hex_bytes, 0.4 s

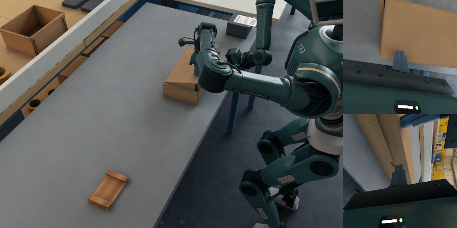R 186 933 1188, -77 50 39, -45 -87 22, 0. L 98 920 1128, -13 99 7, 46 0 89, 0. Base. Camera 1046, -1 72 70, 100 1 0

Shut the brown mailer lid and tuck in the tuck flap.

7967EF682800800800FFF7AF8008C9800800800FFF800800800
